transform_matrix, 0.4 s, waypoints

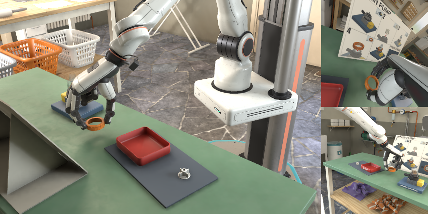R 671 192 834, 0 -1 -100, 99 -15 0, 50, tips 21 31 176, 34 102 178, 9 102 177, -14 61 80, -31 59 72. Camera 798 1101 1355, -31 -82 -47, -93 36 -2
matrix: 0.150 0.989 0.003 0.671 0.989 -0.150 -0.005 0.192 -0.005 0.003 -1.000 0.834; gripper: 0.050; thumb: 0.021 0.031 0.176; index: 0.034 0.102 0.178; middle: 0.009 0.102 0.177; ring: -0.014 0.061 0.080; little: -0.031 0.059 0.072

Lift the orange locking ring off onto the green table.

matrix: 0.183 0.983 -0.001 0.670 0.983 -0.183 -0.006 0.198 -0.006 0.000 -1.000 0.801; gripper: 0.035; thumb: 0.023 0.046 0.173; index: 0.033 0.093 0.176; middle: 0.009 0.095 0.175; ring: -0.014 0.062 0.079; little: -0.030 0.059 0.072
